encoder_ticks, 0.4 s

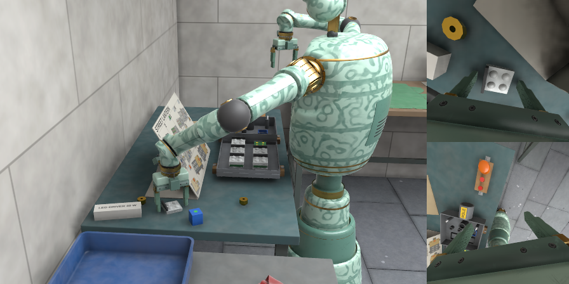R joints 126 71 -112 105 -117 116 -156, 419 -398 309, 1 0 -100, -50 -87 -1, 110. L joints 45 82 -74 89 103 -67 -6, 340 544 17, 0 -1 -100, -52 -86 1, 86. Torso joints 400. Base. Camera -519 1526 792, 53 -75 -39, -82 -57 0
3479,2859,771,3246,713,3366,272,110,2560,2986,1209,3060,3215,1284,1985,86,400,0,0,2048

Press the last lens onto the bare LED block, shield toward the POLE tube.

3479,2859,771,3245,713,3366,272,110,2561,2985,1210,3059,3215,1282,1986,45,400,0,0,2048
